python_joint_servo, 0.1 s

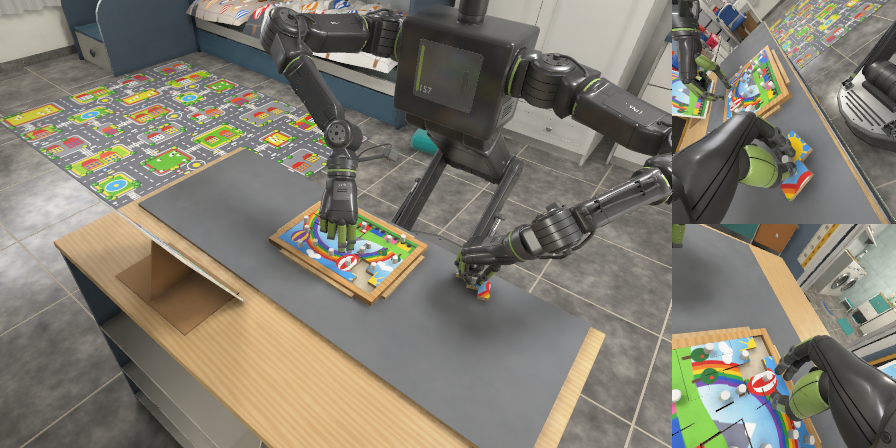R joints 103 17 -120 98 -122 37 -115, 515 32 76, 5 2 -100, 79 61 5, 22, tips 15 28 124, 24 66 125, 7 65 125, -10 40 66, -21 39 59. L joints 83 73 -100 103 120 -56 -71, 394 287 42, 0 0 -100, -6 100 0, 5, tips 15 -37 125, 24 -55 126, 7 -58 126, -10 -40 64, -21 -39 58. Torso joints 303. Base. Camera 1093 455 732, -60 -47 -65, -63 78 3
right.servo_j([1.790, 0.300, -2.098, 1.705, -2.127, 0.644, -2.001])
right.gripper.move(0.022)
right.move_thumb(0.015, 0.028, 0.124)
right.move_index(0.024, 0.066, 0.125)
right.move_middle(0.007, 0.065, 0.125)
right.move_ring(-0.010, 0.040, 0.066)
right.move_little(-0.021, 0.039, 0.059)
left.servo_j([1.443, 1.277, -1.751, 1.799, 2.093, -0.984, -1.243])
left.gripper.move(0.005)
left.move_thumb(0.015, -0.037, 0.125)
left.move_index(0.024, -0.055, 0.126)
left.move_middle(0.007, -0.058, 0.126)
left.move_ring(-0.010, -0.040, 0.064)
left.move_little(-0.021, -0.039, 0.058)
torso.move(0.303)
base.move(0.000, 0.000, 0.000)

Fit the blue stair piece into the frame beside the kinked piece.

right.servo_j([1.846, 0.445, -2.108, 1.874, -2.152, 0.681, -1.972])
right.move_middle(0.007, 0.066, 0.125)
right.move_ring(-0.010, 0.040, 0.065)
right.move_little(-0.021, 0.039, 0.060)
left.servo_j([1.482, 1.297, -1.722, 1.825, 2.091, -1.027, -1.185])
left.gripper.move(0.000)
left.move_thumb(0.015, -0.040, 0.124)
left.move_index(0.023, -0.054, 0.125)
left.move_middle(0.007, -0.055, 0.125)
